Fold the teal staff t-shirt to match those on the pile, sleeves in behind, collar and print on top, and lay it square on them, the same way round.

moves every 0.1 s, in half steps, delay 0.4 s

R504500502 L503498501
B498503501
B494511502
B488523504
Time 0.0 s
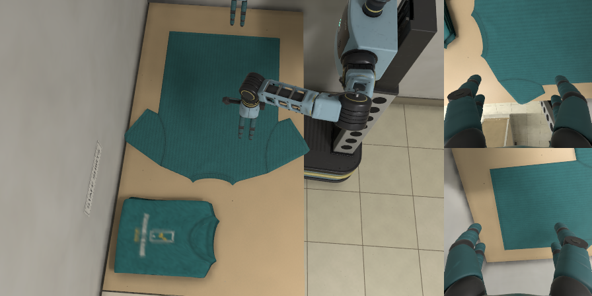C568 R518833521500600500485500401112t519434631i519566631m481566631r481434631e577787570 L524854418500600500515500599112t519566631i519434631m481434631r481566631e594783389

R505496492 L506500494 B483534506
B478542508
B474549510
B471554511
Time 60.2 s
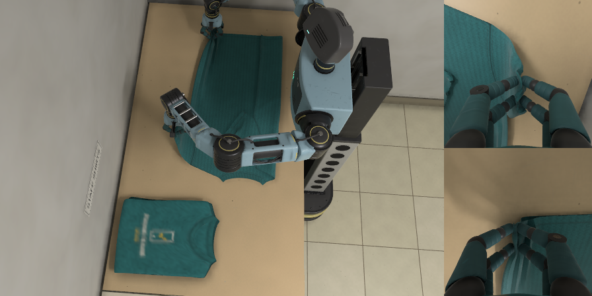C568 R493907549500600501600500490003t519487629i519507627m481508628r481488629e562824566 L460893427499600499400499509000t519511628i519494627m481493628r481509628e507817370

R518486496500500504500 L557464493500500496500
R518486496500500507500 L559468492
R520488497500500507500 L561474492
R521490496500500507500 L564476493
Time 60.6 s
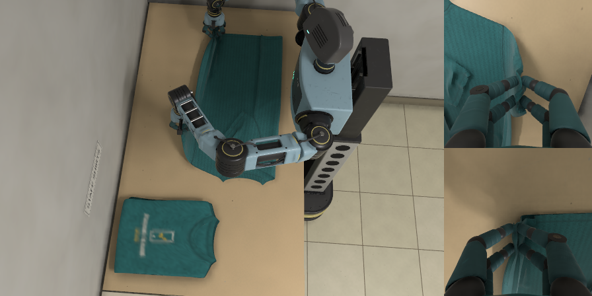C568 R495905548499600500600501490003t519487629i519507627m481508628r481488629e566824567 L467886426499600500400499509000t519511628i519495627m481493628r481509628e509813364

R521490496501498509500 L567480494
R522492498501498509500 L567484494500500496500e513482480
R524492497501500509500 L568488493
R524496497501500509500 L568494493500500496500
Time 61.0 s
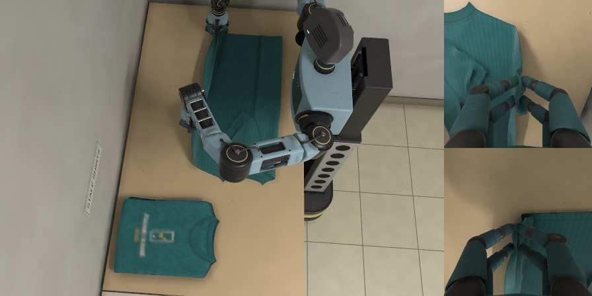C568 R498902548495600501599505490003t519487629i519506627m481508628r481488629e571824568 L477880425500600500400500509000t519511628i519494627m481493628r481509628e511809359

R521496496501500509500 L568500493500500496500
R521498496501500509500 L567504491
R522498498501500509500 L567506491500500496500
R524500497501500509500 L566510492
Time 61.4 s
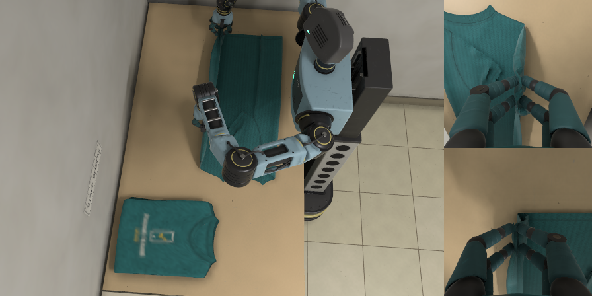C568 R502901548490599501599510491003t519487629i519506627m481508628r481488629e578825569 L489877425501600499400501509000t519511628i519494627m481493628r481509628e514806354

R521500496501500509500 L564512493
R521502496501500509500 L560516493501500497500
R520504497501500509500 L558522495500500496500
R518504496501500509500 L555526494
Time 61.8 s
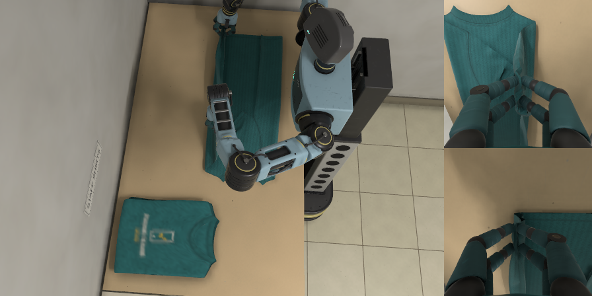C568 R505901547484599502598516491003t519487629i519506627m481507628r481488629e584825569 L501877423503600499400503509001t519511628i519494627m481493628r481509628e516805351

R517506497500500507500 L552530493
R517506497500500507500 L548530494501500497500e498506501
R515508498501500509500r500533479 L543532494e497506502
R514508496501498509500 L539534495501500497500
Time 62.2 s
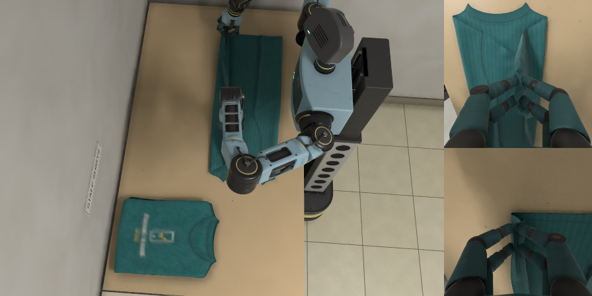C568 R509901547479598502597521491003t519487629i519506627m481507628r481488629e590826568 L512880422504600499401504509001t519511628i519494627m481493628r481509628e517806349

R512508497501500509500 L536536494
R512510497500500507500t500522489 L535538495501500497500
R511510498500500507500i500474483 L530538495
R511510498500500507500 L524536497
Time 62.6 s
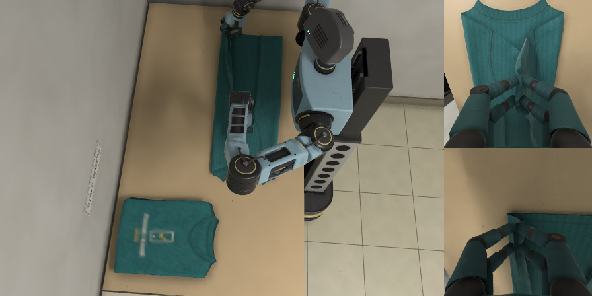C568 R511903547474597502596526491003t519487629i519506627m481507628r481488630e595827568 L520886422506600499401506509001t519511628i519494627m481493628r481509628e516807349

R508510497501500506500r500533478e514508496 L520536497
R506508499500500504500m500472481 L514536496499500498500
R505508497500500504500 L514534496
R505508497 L512534497
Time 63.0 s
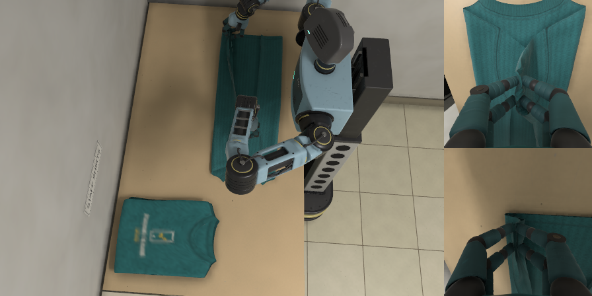C568 R513905547469595503595531491002t519487629i519506627m481507628r481488630e599827567 L526892421507600499401507509001t519511628i519494627m481493628r481509628e515810351

R503508498500500504500 L511532498
R504508500 L508530497
R504508500 L508530497
R503508498502498503500 L505528497502500499500
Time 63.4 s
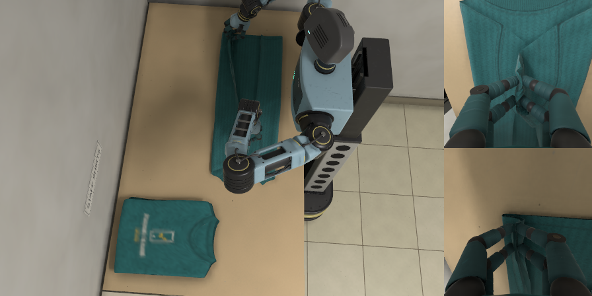C568 R514906547466594503594534491002t519487629i519506627m481507628r481488630e601828566 L529899421508600499401508509001t519511628i519494627m481493628r481509628e513814352

R503506498 L505526497
R502504496 L502516496
hold
hold
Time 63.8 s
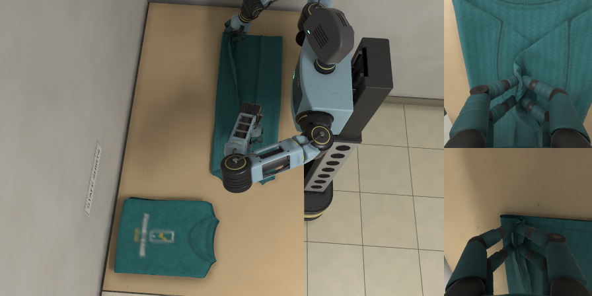C568 R514908547465593503593535491002t519487629i519505627m481507627r481488630e601828566 L530905421508600498401508509001t519511628i519494627m481493628r481509628e512817354

R502498499
hold
hold
hold
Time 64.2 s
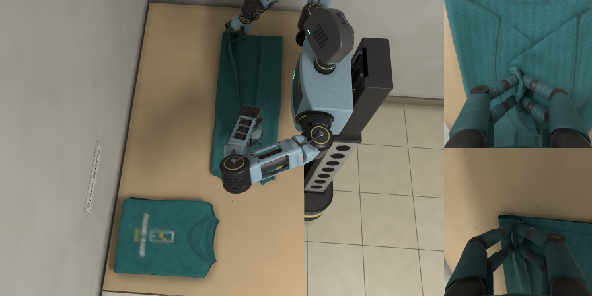C568 R514909546463593503593537492002t519487629i519505627m481507627r481488630e602828566 L531908420509600499401509509001t519511628i519494627m481493628r481509628e512819354

L502500499
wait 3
R502498499499500498500 L502498499
R502496499499502494500t500518491i500480488m500478487r500528484 L503498501499500498500t500485493i500520488m500522487r500477487
R502496499499502491500t500506497i500496498m500494497r500511494 Lt500496499i500504498m500506497r500493497
R501496497498500489500t500494501i500513504m500511503r500494501 L503498501501502497500t500509503i500487504m500489503r500510503
R502496499498500489500t500491501i500516504m500515503r500490501 Lt500512503i500483504m500485503r500514503
R503496498499500491500t500490502i500517504m500516504r500489502 L503496501501500497500t500512502i500482504m500484503r500515503
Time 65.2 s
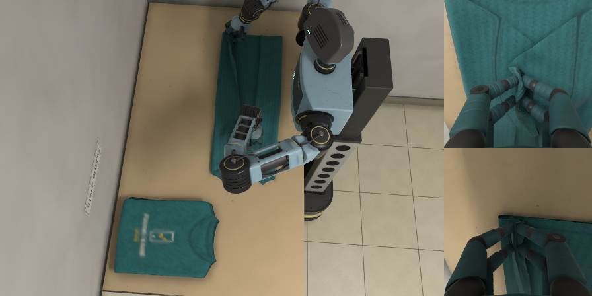C568 R515909547464593503593536491002t519487630i519505627m481507627r481488630e601828566 L531908421509600499401509509001t519511628i519494627m481493628r481509628e512819354

R503496498501500490500t500492501i500513502m500513502r500490501 Lt500508501i500487502m500488502r500512502
R501496497501500490500t500494500r500493500 L503498501501500497500t500505500r500507500
R501498497498500489500t500496500i500504500r500495500 Lt500504500i500495500m500495500r500505500
R502498499498500489500t500496500i500504500m500504500r500495500 L502498499501500497500t500505500i500495500m500495500r500505500
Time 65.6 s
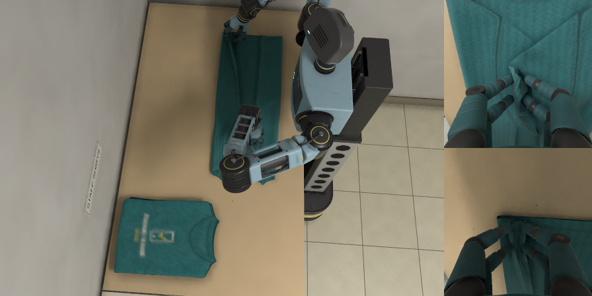C568 R515909547470595502595530490020t519481630i519517630m481517630r481482631e599827567 L531908421510599499401510510020t519520631i519483630m481483630r481517630e511819354

R503498498498500489500 L503496501t500504500m500495500r500504500
R503496498501500490500t500497500i500503499m500503499r500497500 L503496501499500498500t500505500i500495500m500495500r500505500e497490507
R502498499501500490500r500498500 L503498501499500498500t500504500i500496500m500496500r500504500e497492507
R502498499499500491500 L503498501501500497500t500505500i500495500m500495500r500505500
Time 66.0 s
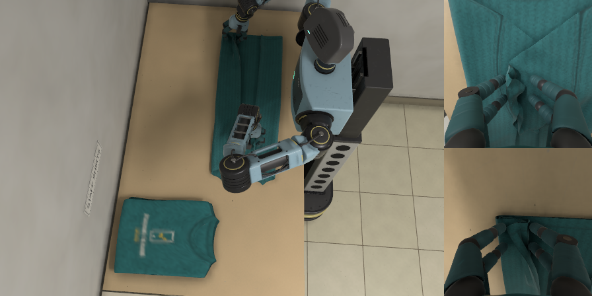C568 R515909546476597502597524490037t519473631i519526632m481527632r481474631e596827567 L531908421512599499401512510037t519527631i519473631m481474631r481527631e511819354

R502498499498500489500i500501500 L503498501501500497500t500504500i500495500m500495500r500504500
R501498497498500489500 L503496501501500497500t500505500i500494500m500494500r500506500
R501498497501500490500 Lt500504500
R502498499501500490500 L503498501501500497500
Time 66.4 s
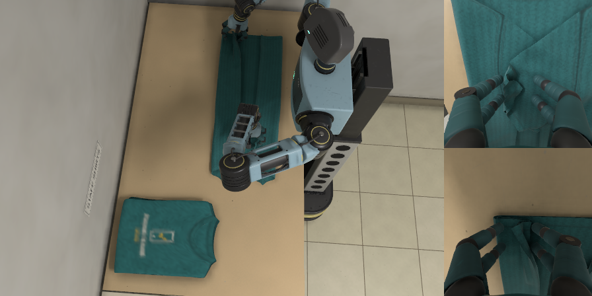C568 R515909547483598501598517490043t519470631i519529631m481530631r481471631e593827568 L531907422513599498401513509047t519532631i519469631m481469631r481531631e511818355

hold
hold
hold
R501498497501500497500 L503498498499500498500
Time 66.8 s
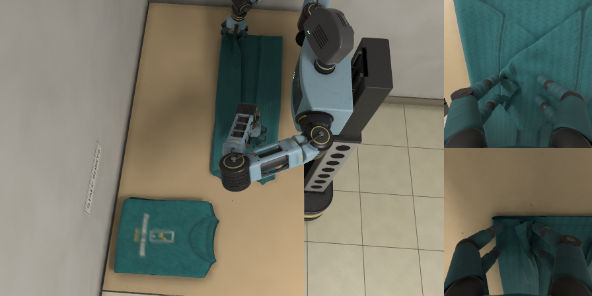C568 R515909546489599501599511490044t519470631i519530631m481530631r481470631e590827568 L532907422515599499402515509058t519537631i519463631m481463631r481537631e511818355

R501498497500500496500 L503498498500500496500t500499500i500502500m500502500r500498500
R501500497500500493500 L503498498500500496500i500501500m500501500r500499500
R502500499499500491500 L505498497500500496500i500502500m500502500r500498500
R503500498498500489500 L507498496500500493500t500499500i500501500m500501500r500499500
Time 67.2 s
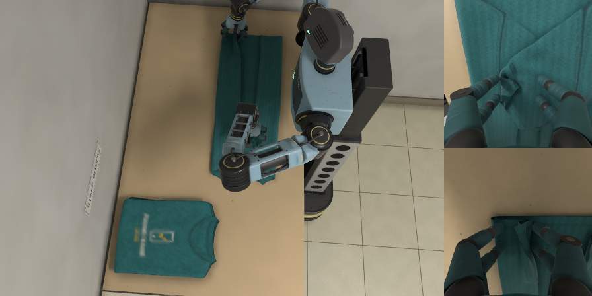C568 R515908547491600501599509490044t519470631i519530631m481530631r481470631e589827568 L532907422516599499402516509059t519538631i519462631m481463631r481538631e511819355

R503498498500500488500 L508498497500500493500
R505498497500500488500 L508498497499500491500t500499500
R505498497500500488500 L510498496499500491500i500501500m500501500r500499500
R506498499499500487500 L512498497499500491500t500496499i500507499m500507499r500493499
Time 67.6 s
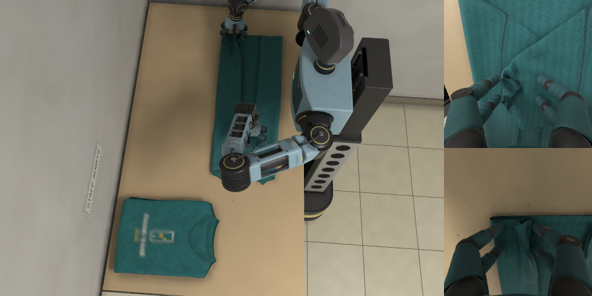C568 R515909546496600500599504490044t519470631i519530631m481530631r481470631e586827569 L532906422519598498402519509057t519537631i519464631m481464631r481537631e511819355

R506498499499500487500 L512498497499500491500t500499500i500501500m500501500r500499500
R508498497499500487500 L514498496500500493500t500496499i500506499m500506499r500494499
R508498497500500488500 L514498496500500493500t500500501i500499500m500499500r500501500
R512498497501500490500 L518498496500500493500
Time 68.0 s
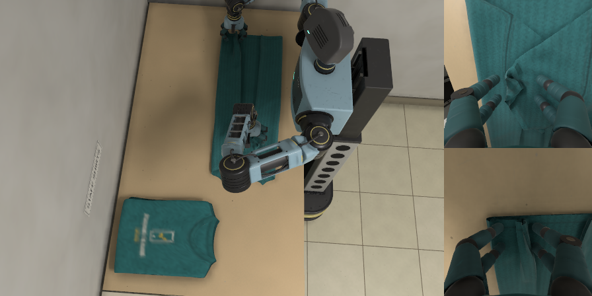C568 R516909546503600499599497490044t519470631i519530631m481530631r481470631e583826569 L534906422524597498403524509056t519536631i519464631m481464631r481536631e511819355

R515498498501500490500 L520498497500500493500t500500501
R520498497501500490500 L523500495499500494500i500499500
R521496496499500491500 L524500497499500494500t500499499i500502500m500501500r500499500
R524496497499500491500 L526500496500500493500i500501500m500501500r500499500
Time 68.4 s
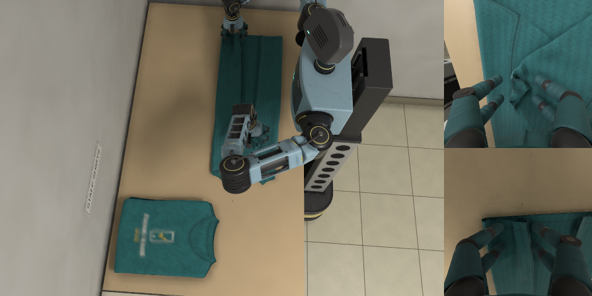C568 R517909546511599499599489490044t519470631i519530631m481530631r481470631e580826569 L536906422529596498405529509049t519534631i519468631m481468631r481532631e511820354

R526496496498500489500 L527498497500500493500t500499499
R528498496500500488500 L526500496500500493500t500496499i500506499m500506499r500494499
R528498496501500490500 L526500496500500493500t500493499i500510498m500510498r500490498
R528498496500500493500 L528500496499500494500r500491499
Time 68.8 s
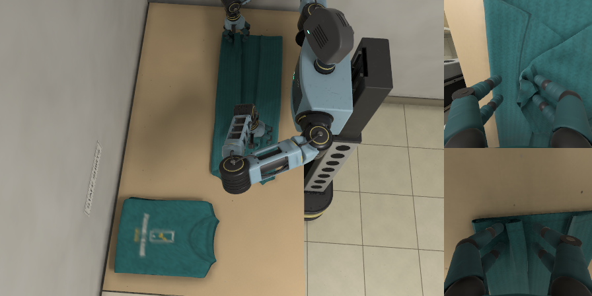C568 R521908546517599499598483490044t519470631i519530631m481530631r481470631e579826569 L540906421533595497406533509050t519533631i519467631m481467631r481533631e511821354

R528498496 L531500497500500496500t500496500i500505500m500505500
R528498496 L533500496500500496500t500498501
R530498495 L535500495r500500501
R530498495 L535500495500500496500t500499501
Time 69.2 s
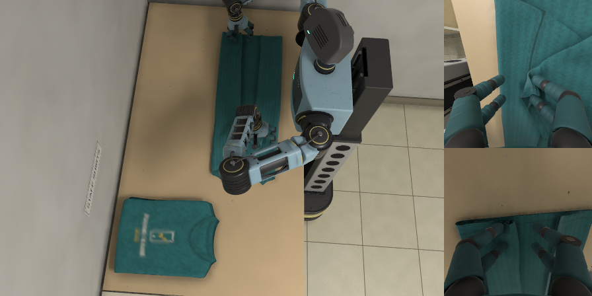C568 R526908546523597498597477490044t519470631i519530631m481530631r481470631e580826569 L544906421537593497407537509038t519528630i519474630m481473630r481527630e511822354

R532500494 L532498494t500499500
R531500497 L526498496500500496500
R531500497 L522500498t500505500i500493501m500493501r500506501
R528498496 L516500499501500497500t500507501i500491501m500492501r500508501
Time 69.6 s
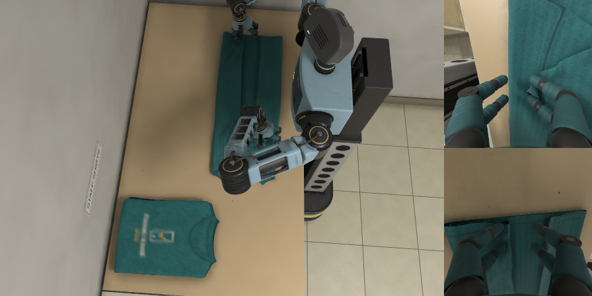C568 R531908545524597498597476490044t519470631i519530631m481530631r481470631e584826569 L550906420539592497408539509033t519525631i519477630m481476630r481524630e511824355

R524496497 L509500499501500497500
hold
R506498499 Lm500498500
hold
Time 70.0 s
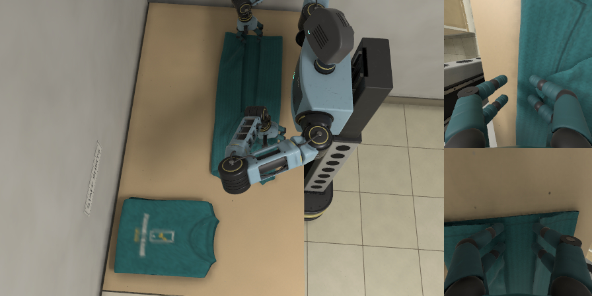C568 R536908545524597498597476490044t519470631i519530631m481530631r481470631e589826568 L555905420541591496409541509037t519527631i519474631m481474631r481526631e511825355

hold
hold
R501488497500498500500t500498500i500502500m500502500r500498500 L502490499
R502480496498496501500 L501482497
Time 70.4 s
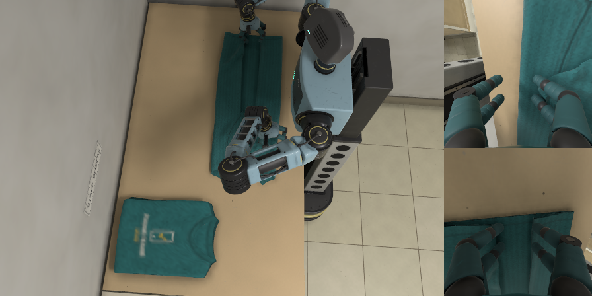C568 R538908545524597498597476490044t519470631i519530631m481530631r481470631e592826568 L555905420542591497410542509047t519531632i519468631m481469631r481532631e511825355

R502472496498494501500r500498500 L499474498
R501468494498492501500 L497470499
R500466493498492501500 L496468500
R499468491498492501500 L493466500
R502472492499490498500 L492468498
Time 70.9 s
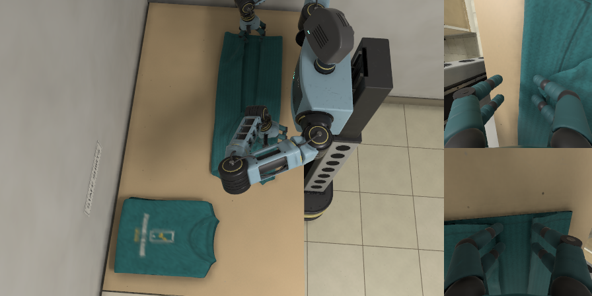C568 R538906545524597498597476491046t519469631i519531631m481531631r481469631e593826568 L555904420542591497410542509047t519531632i519468631m481468631r481532631e511824355

R501476490497488499500 L490468499
R500480488497482499500 L490474499
R498484485497476502500 L488480500500502500500
R497486483497470502500 L487486501502504503500
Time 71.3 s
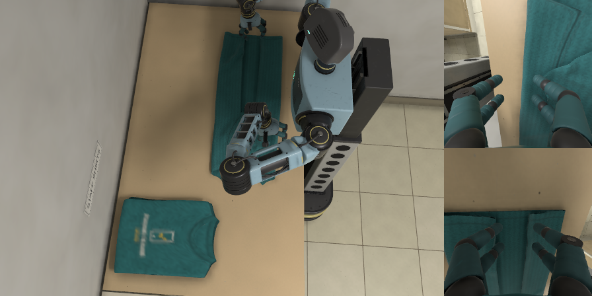C568 R538901544523597498597476496047t519468631i519532631m481532631r481469631e595826568 L554898420542591497410542509047t519532632i519468631m481468631r481532631e512821353

R497488480497466502500 L484490501501508506500
R495488477495464503500 L479492501503510508500
R493488474495462503500 L477494500503512508500
R490488469495462503500 L474494500504512510500
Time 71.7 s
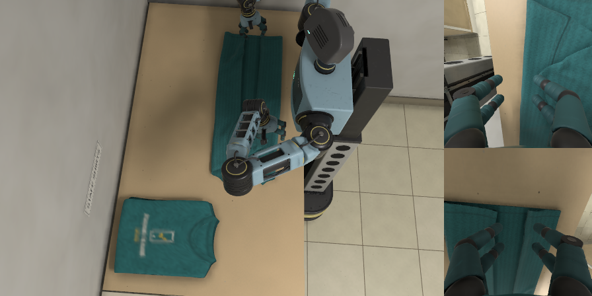C568 R538897542524597499597477507047t519468631i519532631m481532631r481468631e595826568 L552893420542591497410542509047t519532632i519468631m481468631r481532631e513819352

R488488465495462503500 L470494497504512510500
R486488462495460503500 L466494498504512510500
R483488458496460505500 L461494498505512508500
R480490456496458505500 L457494499504512510500
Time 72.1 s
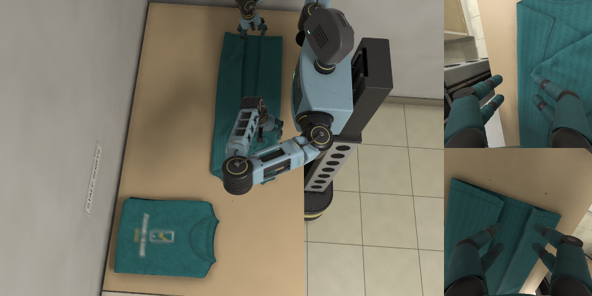C568 R536895538522598501593479529047t519468631i519532631m481532631r481468631e593826568 L548892421538592496409538515047t519532632i519468631m481468631r481532631e513817352

R478490453495458503500 L454494498504512510500
R474490448493458504500 L450496498504512510500
R474490443493458504500 L447496498504514510500
R472490440493458504500 L441496497504514510500
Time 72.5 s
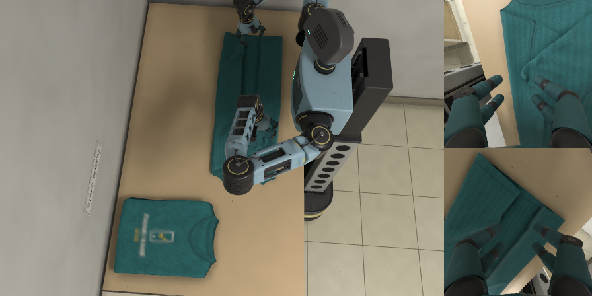C568 R533893532519598504584481551047t519468631i519532631m481532631r481468631e587825569 L542891421533594495408533522047t519532632i519468631m481468631r481532631e513816352

R470490436495458503500e427490489 L439494496504512510500e503488498
R466492434496458505500e422488485 L436496495504512510500
R465492432496458505500e419486480 L433496495504512510500
R463494429493458504500 L429496495505512511500
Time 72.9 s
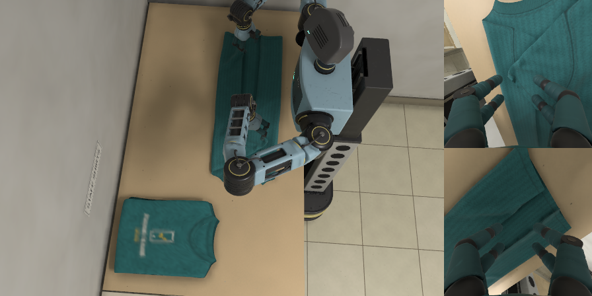C568 R529892523516599505568485572047t519468631i519532631m481532631r481468631e578825569 L532890421527596495409527530047t519532632i519468631m481468631r481532631e514815351

R463494426493460504500 L427496496505512511500
R461494423493460504500 L426496494502512511500
R458494422493460504500 L424498496502512511500
R458494422493460504500 L424498496504512510500
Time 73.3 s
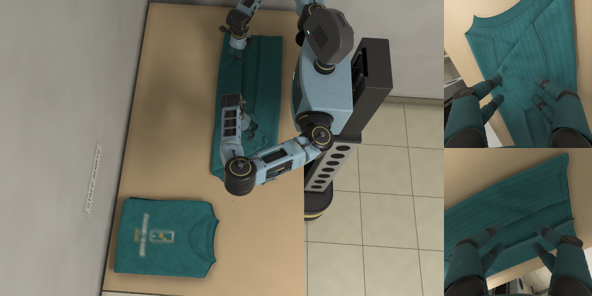C568 R522890512512599507546488588047t519468631i519532631m481532631r481468631e564823566 L520889421522598495410522538047t519532632i519468631m481468631r481532631e514813350

R458496422495462503500 L421498495504512510500
R458496422496464505500e429492443 L421496495504512510500
R458496422494466506500 L421496495504510510500e494498513
R457496423494466506500 L424498496504510510500e492500514
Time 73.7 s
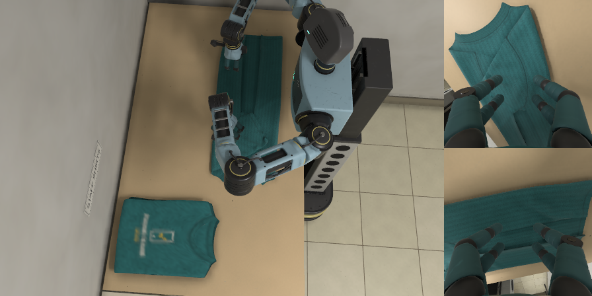C568 R515890499509599506523492597047t519468631i519532631m481532631r481468631e549822560 L507889420516599496412516545047t519532632i519468631m481468631r481532631e514813351

R460496424493466504500 L424498496504510510500
R461498426495468503500 L427500496504510510500
R460498428495470503500 L429500495503510508500
R461498430495472503500 L431498496503508508500
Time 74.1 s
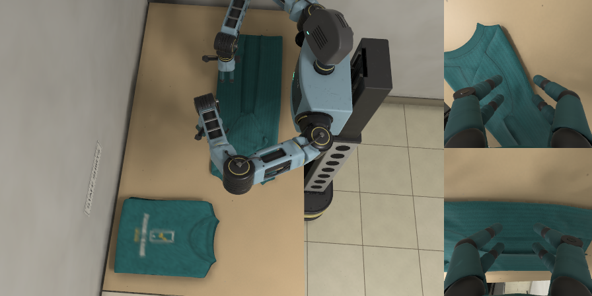C568 R507889485505600505500495600047t519468631i519532631m481532631r481468631e536821550 L492889419511599497415511552047t519532632i519468631m481468631r481532631e513814352

R463498433496474505500 L434498496503508508500
R465498437496476505500 L440498498503506508500
R467498443496478505500 L441498497503506508500
R469498446495480503500 L446498496501506506500
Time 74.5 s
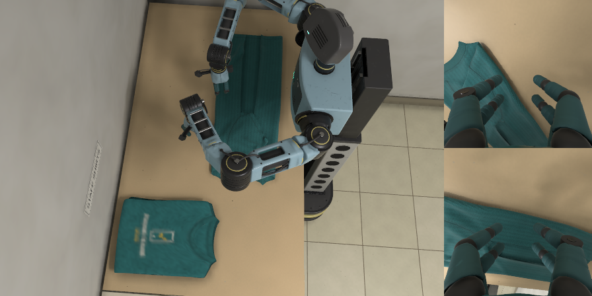C568 R499889471503600503479497598047t519468631i519532631m481532631r481468631e526820539 L478889419506600498418506557047t519532632i519468631m481468631r481532631e512815355

R472500451497482502500 L451500497501506506500
R483500468497488502500 L469500500
hold
R501498497
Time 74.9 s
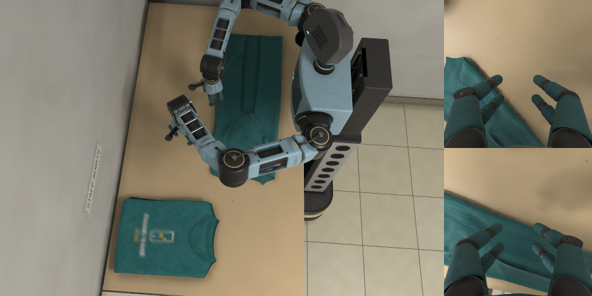C568 R492889459501600502464499593047t519468631i519532631m481532631r481468631e520821528 L466888418503600500421502561047t519532632i519468631m481468631r481532631e510816359

hold
L503498501
hold
hold
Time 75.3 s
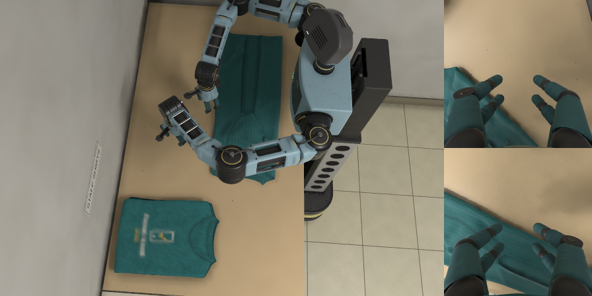C568 R488889453501600500457500590047t519468631i519532631m481532631r481468631e518822522 L459889418501600500422500563047t519532632i519468631m481468631r481532631e509817361

R500500504
L501498502
hold
R501500502
hold
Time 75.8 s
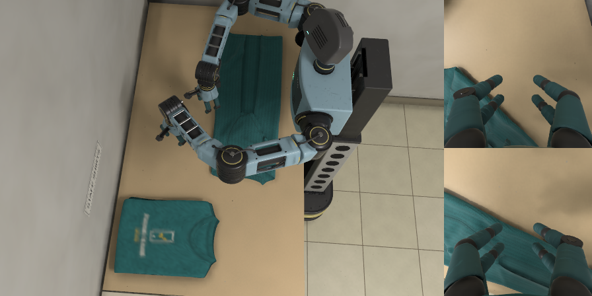C568 R488889453500600500457500590047t519468631i519532631m481532631r481468631e518822522 L459889418500600500422500563047t519532632i519468631m481468631r481532631e509817361

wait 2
B499499497
B497498490
B495495478
B492493466
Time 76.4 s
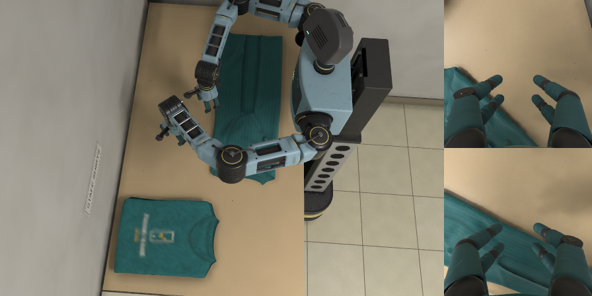C568 R488889453500600500457500590047t519468631i519532631m481532631r481468631e518822523 L459889418500600500422500563047t519532632i519468631m481468631r481532631e509817362

B489490456
B486488447
B484487439
B482486432
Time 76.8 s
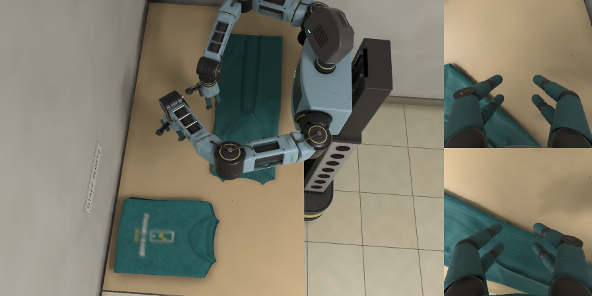C568 R490889459500600500461500592047t519468631i519532631m481532631r481468631e522822526 L459889425500600501425500567047t519532632i519468631m481468631r481532631e508817365

B481485426
B480484423
B480484421
B480484422
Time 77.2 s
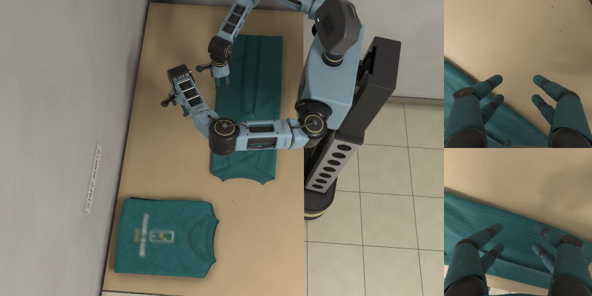C568 R502889481500600500477500597047t519468631i519532631m481532631r481468631e542822541 L466888453500600500438500578047t519532632i519468631m481468631r481532631e503817384

B480484424
B481485428
B483486433
B485487440
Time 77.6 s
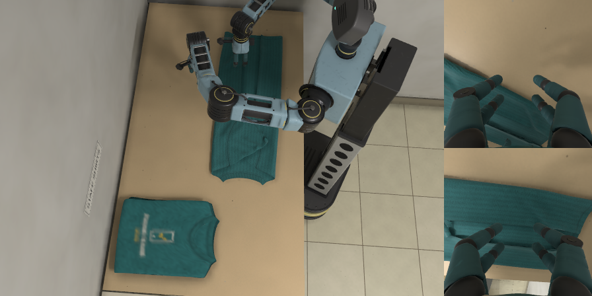C568 R523889508500600500500500600047t519468631i519532631m481532631r481468631e576822556 L482888489500600500457500590047t519532632i519468631m481468631r481532631e502817412

B487489449
B489491459
B492493469
B495496481
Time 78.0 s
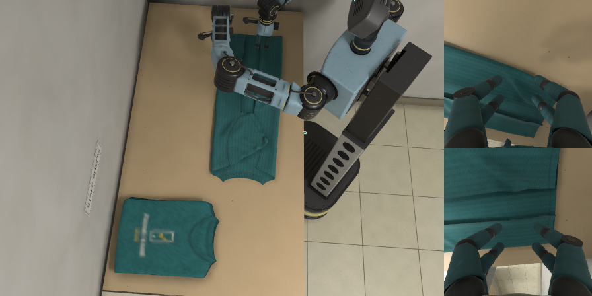C568 R548889527500600500521500598047t519468631i519532631m481532631r481468631e611822563 L504888517500600500477500597047t519532632i519468631m481468631r481532631e507817439

B498499492
hold
hold
hold
